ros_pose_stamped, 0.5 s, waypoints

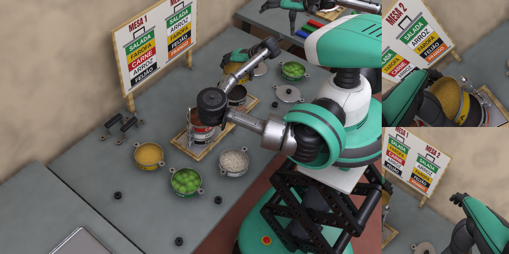R 449 -275 310, 30 20 -93, 94 11 33, 96, tips 15 -31 112, 21 124 112, 4 124 113, -12 125 110, -29 120 89. L 464 -51 205, 11 1 -99, -99 1 -11, 96, tips 15 13 122, 21 -108 122, 4 -107 126, -12 -104 123, -28 -102 103. Base. Camera -116 944 1201, 41 -50 -76, -77 -64 0
right_pose: {position: {x: 0.4494, y: -0.2748, z: 0.3098}, orientation: {x: 0.642, y: 0.744, z: 0.179, w: 0.049}}
right_gripper: {position: 0.0960}
right_thumb: {thumb_x: 0.0152, thumb_y: -0.0305, thumb_z: 0.1121}
right_index: {index_x: 0.0212, index_y: 0.1237, index_z: 0.1122}
right_middle: {middle_x: 0.0039, middle_y: 0.1244, middle_z: 0.1133}
right_ring: {ring_x: -0.0124, ring_y: 0.1245, ring_z: 0.1097}
right_little: {little_x: -0.0294, little_y: 0.1202, little_z: 0.0892}
left_pose: {position: {x: 0.4643, y: -0.0509, z: 0.2049}, orientation: {x: -0.704, y: 0.708, z: -0.035, w: 0.040}}
left_gripper: {position: 0.0960}
left_thumb: {thumb_x: 0.0148, thumb_y: 0.0127, thumb_z: 0.1218}
left_index: {index_x: 0.0207, index_y: -0.1078, index_z: 0.1219}
left_middle: {middle_x: 0.0043, middle_y: -0.1067, middle_z: 0.1258}
left_ring: {ring_x: -0.0124, ring_y: -0.1042, ring_z: 0.1226}
left_little: {little_x: -0.0281, little_y: -0.1023, little_z: 0.1034}
base: {forward: 0.0000, left: 0.0000, turn_left: 0.000}

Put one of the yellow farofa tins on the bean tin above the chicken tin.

right_pose: {position: {x: 0.4498, y: -0.2750, z: 0.3098}, orientation: {x: 0.642, y: 0.744, z: 0.179, w: 0.048}}
right_thumb: {thumb_x: 0.0152, thumb_y: -0.0304, thumb_z: 0.1124}
right_index: {index_x: 0.0212, index_y: 0.1241, index_z: 0.1124}
right_middle: {middle_x: 0.0039, middle_y: 0.1244, middle_z: 0.1132}
right_little: {little_x: -0.0295, little_y: 0.1203, little_z: 0.0892}
left_pose: {position: {x: 0.4647, y: -0.0499, z: 0.1234}, orientation: {x: -0.704, y: 0.708, z: -0.035, w: 0.040}}
left_gripper: {position: 0.0900}
left_thumb: {thumb_x: 0.0125, thumb_y: 0.0026, thumb_z: 0.1238}
left_index: {index_x: 0.0199, index_y: -0.1037, index_z: 0.1231}
left_middle: {middle_x: 0.0049, middle_y: -0.0969, middle_z: 0.1271}
left_ring: {ring_x: -0.0117, ring_y: -0.0989, ring_z: 0.1237}
left_little: {little_x: -0.0281, little_y: -0.1016, little_z: 0.1044}
